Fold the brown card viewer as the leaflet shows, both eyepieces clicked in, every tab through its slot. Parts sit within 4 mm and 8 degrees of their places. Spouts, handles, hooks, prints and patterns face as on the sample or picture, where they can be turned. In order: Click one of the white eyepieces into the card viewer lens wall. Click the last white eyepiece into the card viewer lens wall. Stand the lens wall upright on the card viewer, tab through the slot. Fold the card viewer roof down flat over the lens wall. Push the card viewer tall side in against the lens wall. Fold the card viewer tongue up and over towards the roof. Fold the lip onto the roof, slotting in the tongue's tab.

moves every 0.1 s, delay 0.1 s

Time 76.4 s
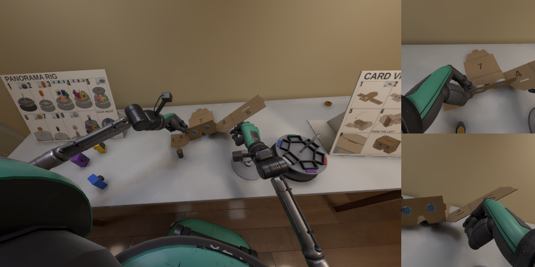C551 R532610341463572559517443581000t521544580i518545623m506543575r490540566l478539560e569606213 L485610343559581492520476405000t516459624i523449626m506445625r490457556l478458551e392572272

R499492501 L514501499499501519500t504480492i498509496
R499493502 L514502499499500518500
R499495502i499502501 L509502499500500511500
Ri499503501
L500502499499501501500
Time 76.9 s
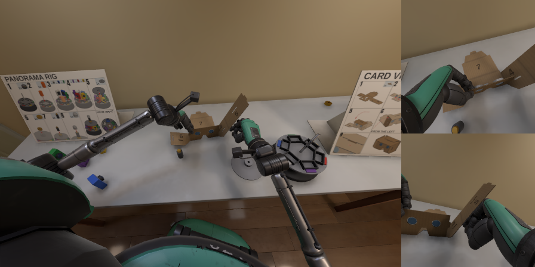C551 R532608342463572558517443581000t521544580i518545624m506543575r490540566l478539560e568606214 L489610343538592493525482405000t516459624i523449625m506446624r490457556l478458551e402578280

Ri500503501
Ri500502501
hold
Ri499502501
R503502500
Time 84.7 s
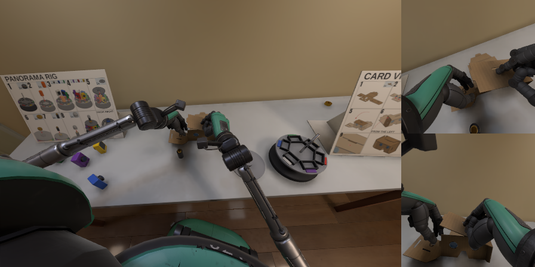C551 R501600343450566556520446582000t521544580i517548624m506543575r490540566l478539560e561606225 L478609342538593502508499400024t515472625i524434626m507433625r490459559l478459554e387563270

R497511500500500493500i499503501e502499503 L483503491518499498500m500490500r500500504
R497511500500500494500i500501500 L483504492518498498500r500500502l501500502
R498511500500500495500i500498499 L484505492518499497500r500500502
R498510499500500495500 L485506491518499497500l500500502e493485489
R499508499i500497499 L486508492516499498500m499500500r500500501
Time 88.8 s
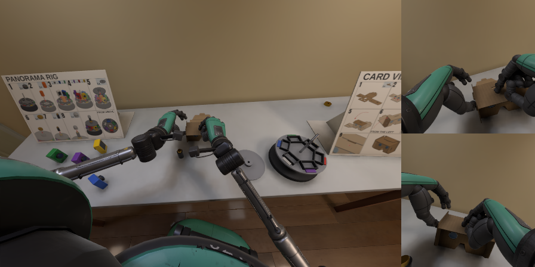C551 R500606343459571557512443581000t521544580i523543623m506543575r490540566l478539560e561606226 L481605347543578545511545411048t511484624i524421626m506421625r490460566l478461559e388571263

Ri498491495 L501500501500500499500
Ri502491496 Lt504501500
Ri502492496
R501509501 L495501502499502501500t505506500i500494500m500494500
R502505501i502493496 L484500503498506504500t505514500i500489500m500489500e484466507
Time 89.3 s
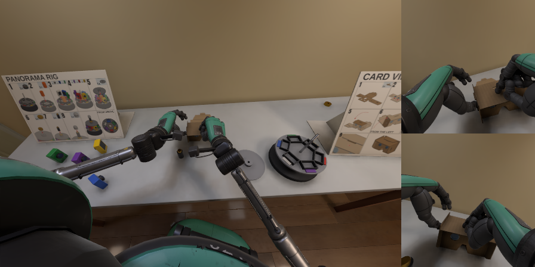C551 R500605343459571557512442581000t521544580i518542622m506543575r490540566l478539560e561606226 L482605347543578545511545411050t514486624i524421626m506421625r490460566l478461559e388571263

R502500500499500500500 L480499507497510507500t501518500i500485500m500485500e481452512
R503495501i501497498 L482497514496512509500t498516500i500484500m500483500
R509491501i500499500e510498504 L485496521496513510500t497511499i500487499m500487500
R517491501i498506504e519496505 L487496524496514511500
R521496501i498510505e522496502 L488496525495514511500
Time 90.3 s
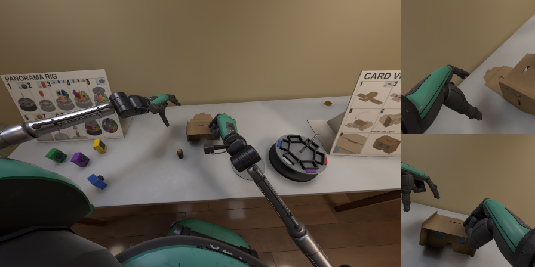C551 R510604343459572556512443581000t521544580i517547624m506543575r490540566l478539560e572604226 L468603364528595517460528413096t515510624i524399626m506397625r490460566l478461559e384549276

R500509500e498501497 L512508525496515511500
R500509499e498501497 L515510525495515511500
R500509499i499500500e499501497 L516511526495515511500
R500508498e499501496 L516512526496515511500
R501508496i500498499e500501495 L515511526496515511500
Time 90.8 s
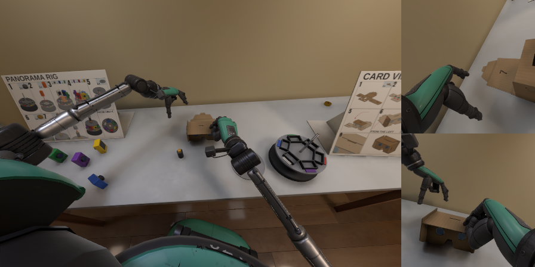C551 R510606343458571557513442581000t521544580i517551625m506543575r490540566l478539560e571604224 L474608378510600502431508428096t515510624i524399626m506397625r490460566l478461559e404562295

R501508495i500496499e500501494 L515511526496514511500
R501508494i500496499e500501494 L517513522497512509500
R501507494i501491497e501501494 L518515516498509507500
R502507495i502489497e501500495 L518517510499506505500
R501507498498501499500e500500497 L519519505
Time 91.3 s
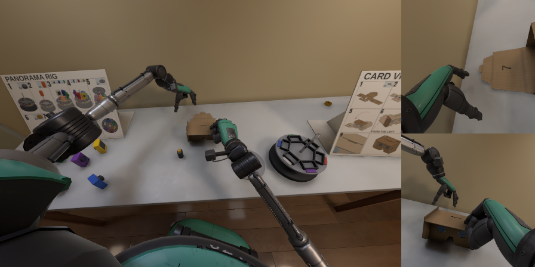C551 R510606340458570557513442580000t521544580i516554626m506543575r490540566l478539560e572605222 L481614388494600495418493444096t515510624i524399626m506397625r490460566l478461559e421563306

Ri501494498 L516516502
Ri500493498 L508510500
hold
hold
Ri501492497
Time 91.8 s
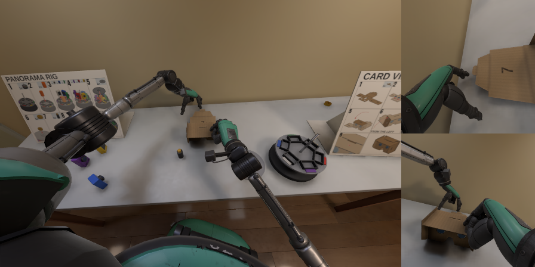C551 R511606340459571558513442580000t521544580i517550625m506543575r490540566l478539560e572605222 L487620389492600495417491446096t515510624i524399626m506397625r490460566l478461559e428564308

L502501499500501500500
Ri501491497 L505502495500503500500
L506502493
L503500492
L501497492501501500500
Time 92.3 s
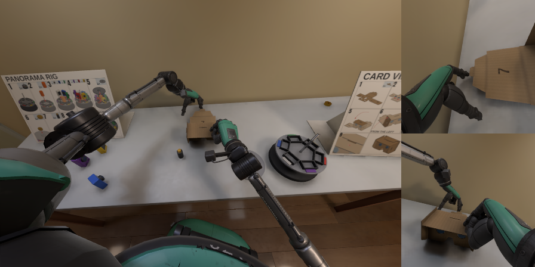C551 R511606340459571558513442580000t521544580i517548624m506543575r490540566l478539560e572605222 L489620387492600496415491448096t515510624i524399626m506397625r490460566l478461559e428565307

L500495492503502501500
L501495493503502502500
R500510500 L501497492
R500510501i501495498 L501499494
R500510503i501496498 L501501499
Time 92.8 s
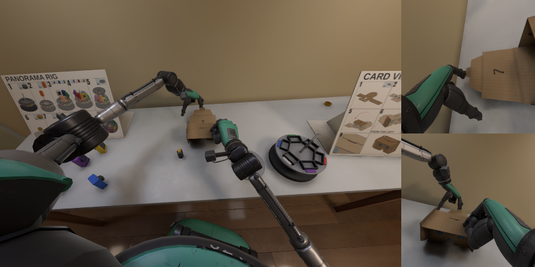C551 R511605339459571558513442580000t521544580i517546624m506543575r490540566l478539560e572605221 L489617384491600500415492448096t515510624i521397625m506397625r490460566l478461559e423565305

R500510505 L502505504i504500500
R500510507i501495498 L502509508i505500500
R500510509i500495498 L501511510
R500510509 L500513509
R500510507 L500511507i500497499
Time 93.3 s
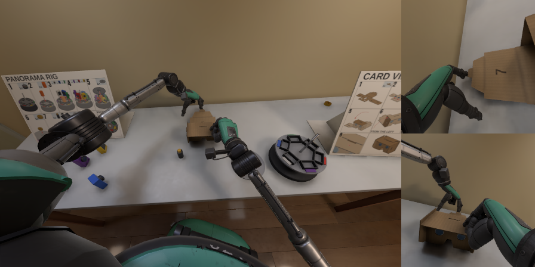C551 R511605343459570558513442580000t521544580i517546624m506543575r490540566l478539560e571604225 L489621386490600499414491449096t515510624i526399626m506397625r490460566l478461559e427566306

Li498497499
R500510502
Ri500499499
hold
Ri500500499
hold
Ri499500500 L500502502
Ri499501500
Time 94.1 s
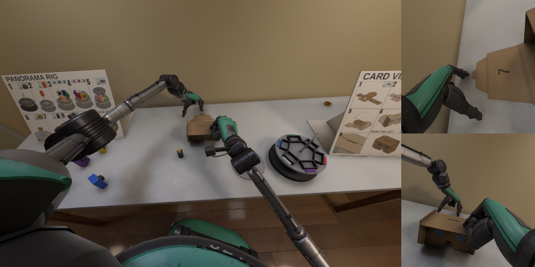C551 R511605344459571557513442580000t521543580i518545623m506543575r490540566l478539560e571604225 L489623387490600500414491449096t515510624i524398626m506397625r490460566l478461559e428566307

Ri499502500
Ri499501500
Ri499503500
Ri499503500 L500501501501500501500
R500510500i499502500 L500498499505501503500
R500510498i499502500 L501495498509501505500
R500510496i499503500 L501495498507501504500
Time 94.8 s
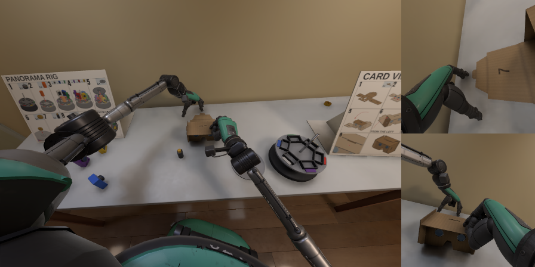C551 R511605343459571557513442581000t521544580i517546624m506543575r490540566l478539560e571604225 L489622387488599503414491449096t515510624i524398626m506397625r490460566l478461559e427566306

R501509495i499503500
R501509494i499503500
R501509495i499502500
R501508497i499501500
R501508499
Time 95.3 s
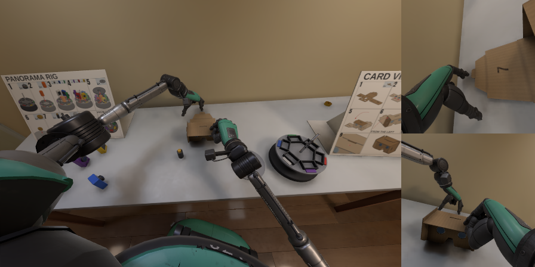C551 R511606340459571557513442580000t521544580i517552626m506543575r490540566l478539560e571605222 L489621387485598509414492449096t515510624i524398626m506397625r490460566l478461559e424566305

hold
hold
Ri499499499
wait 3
L501501498
Ri500498499 L501501497
L500501496
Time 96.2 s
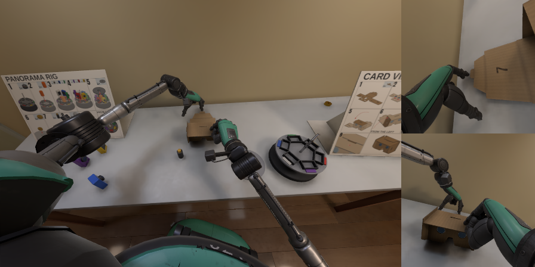C551 R510606340459571557513442580000t521544580i517552626m506543575r490540566l478539560e571605222 L489621386485598509414492450096t515510624i524398626m506397625r490460566l478461559e424566305

Ri500498499 L500499496
Ri500498499 L500497495
L500496494e492496499
hold
hold
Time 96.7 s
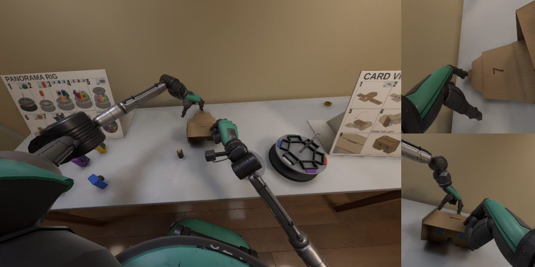C551 R511606340459571558513442580000t521544580i517551625m506543575r490540566l478539560e571605222 L489620384485598509414492449096t515510624i522397625m506397625r490460566l478461559e421565304

Li503499500
hold
L501500499i503500500
L501496498i503501500
R500510500 L501492496
Ri500498499 L502489495500501500500i504501500
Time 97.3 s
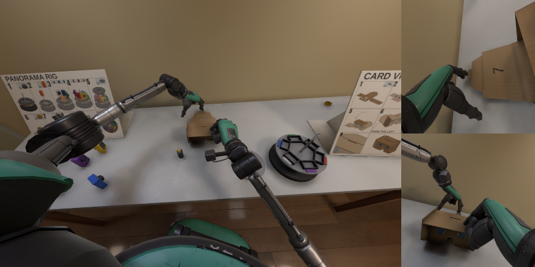C551 R511606340459571558513442580000t521544580i517551625m506543575r490540566l478539560e571605222 L489618383485598509414492449096t515510624i523396625m506397625r490460566l478461559e420564304

L502489494501501501500
L501489494501502501500i504502501
L501490493501502501500i504503501
L501493495
L501498497500501501500i503504501
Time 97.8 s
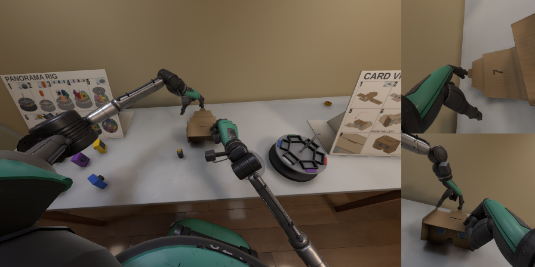C551 R511606340459570558513442580000t521544580i517551625m506543575r490540566l478539560e571605222 L489613381484598512414492449096t515510624i524395624m506397625r490460566l478461559e417563303

hold
hold
Li500502501
L500502501
R501510503 L500507502498500499500i499501501
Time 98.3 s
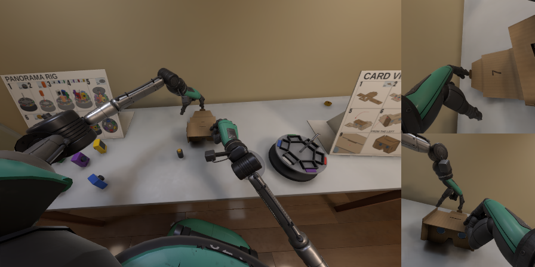C551 R511606340459570558513442580000t521544580i517551625m506543575r490540566l478539560e571605222 L489612380484598512414492450096t515510624i526397625m506397625r490460566l478461559e417563303

R500509505 L500513504497499498500
R500509506 L499518505496499497500
R500509505 L499519504495498497500i500501500
R500509505 L500517503495498498500i499500500
R500509505 L500514502496499498500i500499500
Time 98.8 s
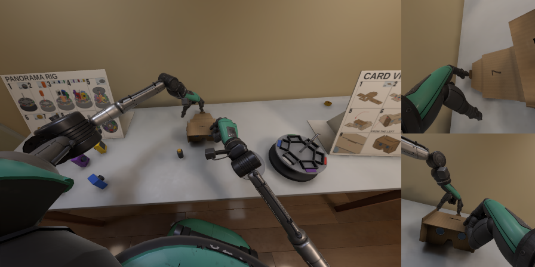C551 R511606342459571558513442580000t521544580i517549625m506543575r490540566l478539560e571605223 L489619381487599506415492449096t515510624i524399626m506397625r490460566l478461559e420565304

R500510505 L499509501i500498499
Ri499502500 L499505501i501498499
hold
hold
Ri499504501
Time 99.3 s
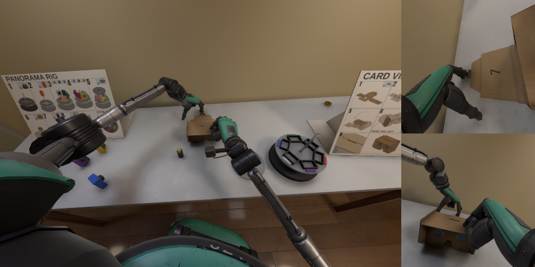C551 R511605343459571558513442580000t521544580i517546624m506543575r490540566l478539560e571604225 L489622382489599503415492448096t515510624i523397625m506397625r490460566l478461559e421567304

hold
Ri498505501
Ri498505501 L500502502
Ri498506501
Ri498507501
Li501501500
Ri498508502 Li501502501
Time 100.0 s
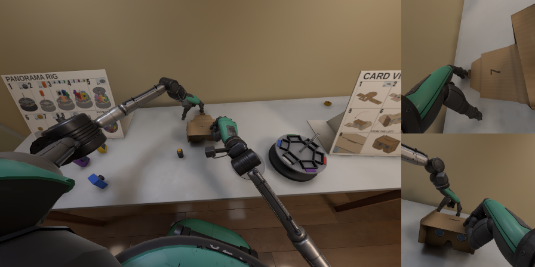C551 R511605343459571558513442580000t521544580i517547624m506543575r490540566l478539560e571604225 L489623382489599503415492448096t515510624i523396625m506397625r490460566l478461559e421567304

Ri498508502 L500501499i501503501
Ri498508501 L501500496499500500500i501504501
Ri498509502 L501501494498499499500i501504501
L501502494497499499500
L500504494497500499500i501504501
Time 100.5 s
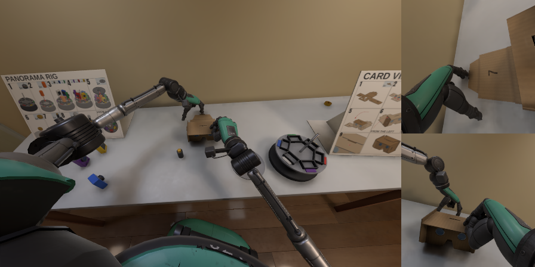C551 R511606343459571557513442580000t521544580i517550625m506543575r490540566l478539560e571604224 L489623380490599501416492447096t515510624i523398625m506397625r490460566l478461559e420567303

L500506496i501504501
L500507499i501504501
Ri498507501 Li501505501
L500503501
Ri498506501 L500498503i502506502
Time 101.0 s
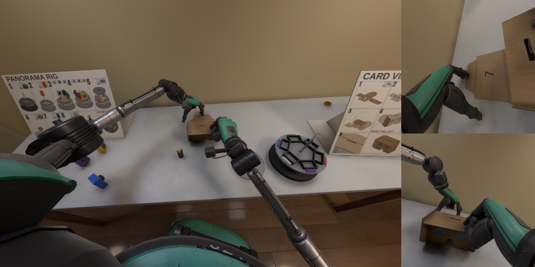C551 R511606343459571558513442580000t521544580i517551625m506543575r490540566l478539560e571605225 L490623379491600500415493447096t515510624i523400626m506397625r490460566l478461559e419567303

L500495508498500501500
L499495514496499499500i501505501
R500508499 L499498516494498497500i500502500
R500508496i499502500 L499503515492497496500i500499500
R500507493i499502500 L500504511493497496500i499493499
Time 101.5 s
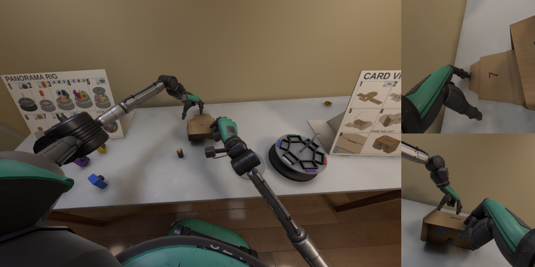C551 R511606342459571557513442581000t521544580i516555626m506543575r490540566l478539560e571605224 L489621382493600494416491446093t515510624i525406627m506397625r490460566l478461559e424566305

R500507491i499498499 L500502505496498498500i499492498
R500506490i500497499 L500500502
R500506490i500496498
R500507493i499498499
R499507497i500498499
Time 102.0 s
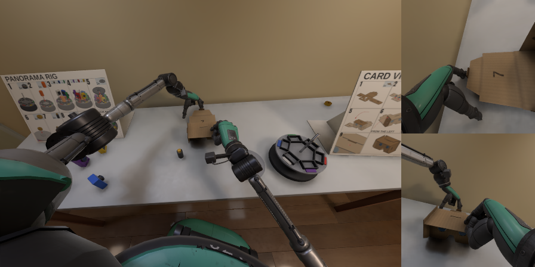C551 R511606338459571557513442581000t521544580i516554626m506543575r490540566l478539560e571605220 L489622385496599488417490445096t515510624i524399626m506397625r490460566l478461559e428566307

Ri500498499
Ri500497499
Ri500498499
hold
hold
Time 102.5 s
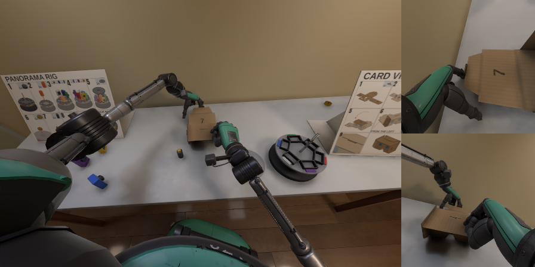C551 R511606337459571558513442580000t521544580i517550625m506543575r490540566l478539560e571605219 L489622385496599488417490445096t515510624i524398626m506397625r490460566l478461559e428566307

L499500500
hold
Ri499502500
hold
Ri499503500
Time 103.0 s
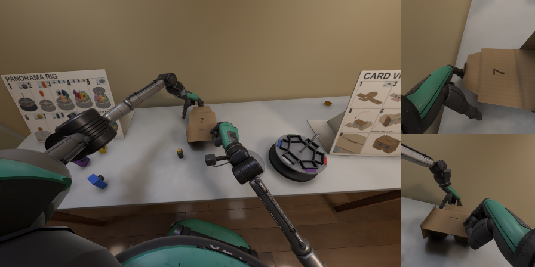C551 R511606337459571557513442581000t521544580i517549625m506543575r490540566l478539560e571605219 L489622384496599488417490445096t515510624i524398626m506397625r490460566l478461559e428566307

Ri499503500 L500499500499500499500
Ri499504500 L499492497498499498500
L498485493496498498500
L498481490495497497500
Ri499503500 L498480490495497497500
Ri499503500 L498480490494497497500e489492499
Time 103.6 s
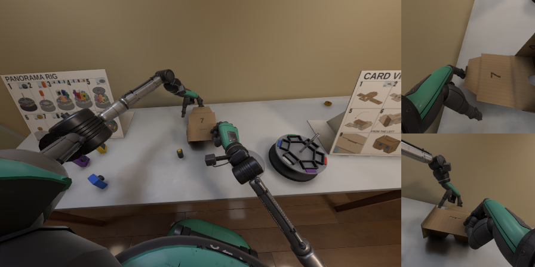C551 R511606337459571557513442581000t521544580i517550625m506543575r490540566l478539560e571605219 L489617381500599483418490443096t515510624i524398626m506397625r490460566l478461559e425565306

R500506503 L500480490494498497500
R500506507i499504500 L501482489
R499505511 L501485487i501498499
R499506514 L501487484499500500500
R499507515i498505501 L501488481
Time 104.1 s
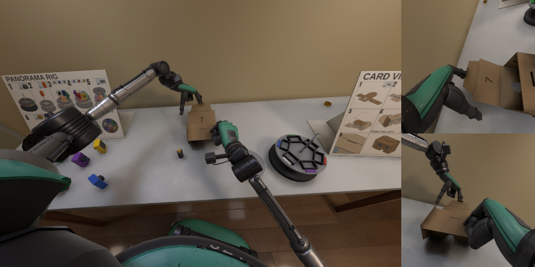C551 R511606339459571557513442581000t521544580i517549625m506543575r490540566l478539560e571605221 L489607375504597477420489441096t515510624i523398626m506397625r490460566l478461559e419562305

R500507515 L501490477
R500507514i499503500 L501491473i500496498
R501507509i499502500 L501492469
R501507504 L502492467i501494498
Ri499502500 L503494467
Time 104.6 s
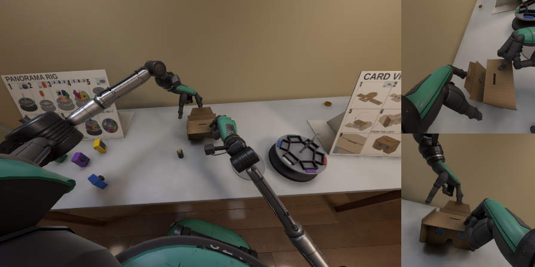C551 R510606345459571557513442581000t521544580i517551625m506543575r490540566l478539560e570604226 L489601360504597477420489441096t515510624i523399626m506397625r490460566l478461559e407561298

L503495471500501501500i501495498
Ri499502500 L502497478505503504500
Ri499502500 L502499484511505507500i501497498
L502500486514506508500i501497498
Ri499503500 L502500485513505508500i502497498
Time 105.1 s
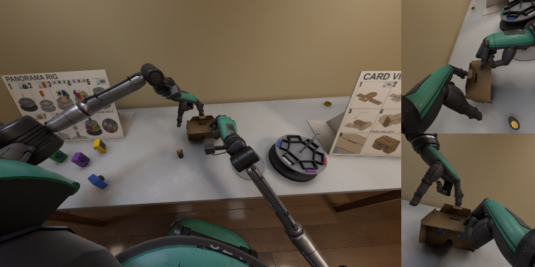C551 R510606345459571557513442581000t521544580i517550625m506543575r490540566l478539560e570604226 L490599348497599488419491443096t515510624i522395624m506397625r490460566l478461559e401559294

L502501484510505507500i503497498
Ri499505501 L502503484507504505500i504497498
L501503486505503503500i504497498
L501503488503502502500i503497498
Ri499503500 Li502497498
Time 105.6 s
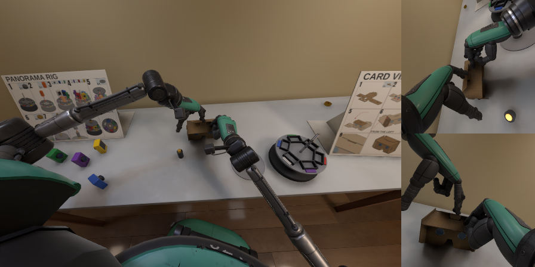C551 R510606345459571557513442581000t521544580i517551625m506543575r490540566l478539560e570604226 L490599341488599505416492446096t515510624i525395624m505396625r490460566l478461559e398558291

L501502500i499500500
Ri499503500 L501502506i498501500m502502500
Ri499503500 L501503509i498501500
hold
hold
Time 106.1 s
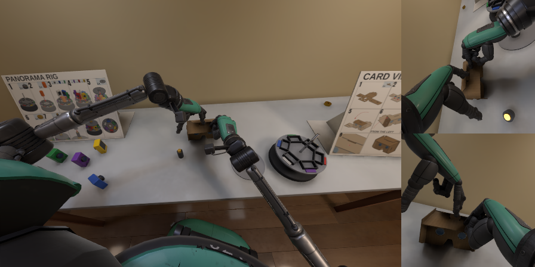C551 R510606345459571557513442581000t521544580i517551625m506543575r490540566l478539560e570604227 L490600342488599505416492446096t515510624i524399626m506397625r490460566l478461559e399558292

Ri499502500 Li500496499
Ri499502500
Ri499502500 Li500495498
Ri499502500
Ri499502500 L501501502m501500500
L500501504i500496498m500499501
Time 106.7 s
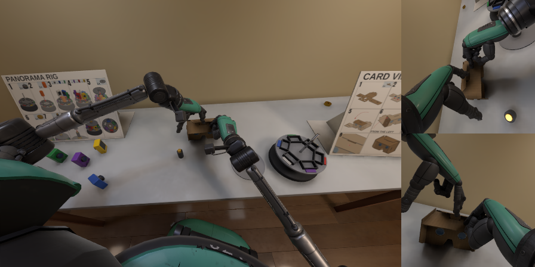C551 R510606345459571557513442581000t521544580i517551625m506543575r490540566l478539560e570604226 L490600342488599505416492446096t515510624i524398626m506397625r490460566l478461559e399558292

L500501505i500495498
L500501506
Ri499501500 L500501506i500494497
Li500494497
Li500494497
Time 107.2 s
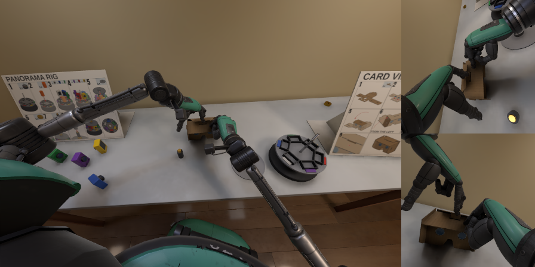C551 R510606345459571557513442581000t521544580i517551625m506543575r490540566l478539560e570604227 L490600344488599505416492446096t515510624i524398625m506396626r490460566l478461559e400559293

Li500494497m501500500
hold
L500502502i500498499
hold
L500502503m500500499
L500503502
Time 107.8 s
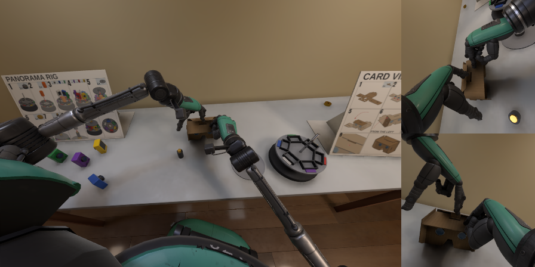C551 R510606345459571557513442581000t521544580i517551625m506543575r490540566l478539560e570604226 L490600344488599505416492447096t515510624i523398625m507397625r490460566l478461559e400559293

L500504501
Ri499501500 L500506499i501496498
L500506499
Lm500500501
Ri499500499 Li500498499
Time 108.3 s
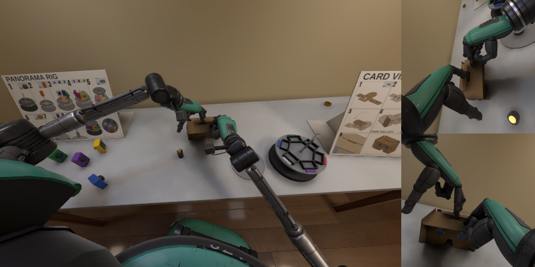C551 R510606345459571557513442581000t521544580i517551625m506543575r490540566l478539560e570604227 L490602344488599505416492447096t515510624i524398626m507396625r490460566l478461559e399559292

hold
Li500498499
Li500497499
hold
hold
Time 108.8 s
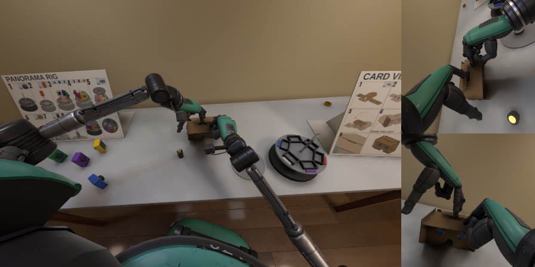C551 R510606345459571557513442581000t521544580i517551625m506543575r490540566l478539560e570604227 L490602344488599505416492447096t515510624i523400626m507396625r490460566l478461559e399559292

L501501499496497498500m499501500
L501501498492493496500e500498501
L501502499490493495500
L500503501491495495500
L500506501493498496500
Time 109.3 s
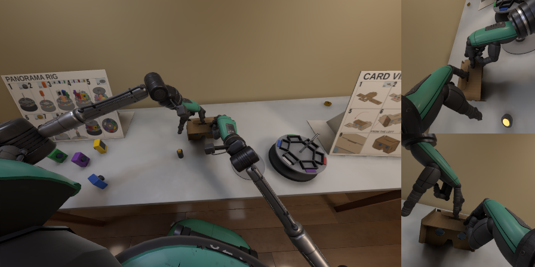C551 R510606345459571557513442581000t521544580i517551625m506543575r490540566l478539560e570604227 L491602343493600494420491441096t515510624i523400626m506396625r490460566l478461559e399559292

L500508501496499498500
L500508500m500500501
Ri500500499
hold
hold
R500498501e505498504 L500495500m501499501
